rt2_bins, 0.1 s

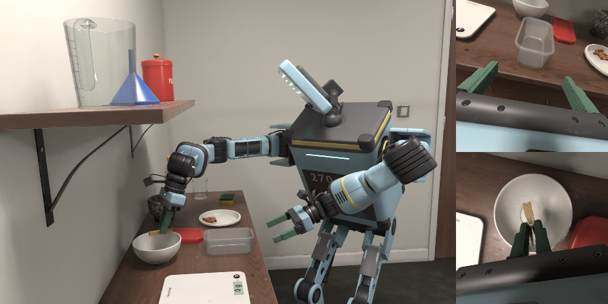R 739 -267 101, 35 -11 -93, -33 -94 -2, 11. L 466 -41 60, 66 -65 -38, -70 -71 0, 110. Camera 1327 566 506, -72 -67 -17, -67 74 -4

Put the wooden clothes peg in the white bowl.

0 129 128 122 128 128 128 238 128 128 128 128 128 128 0
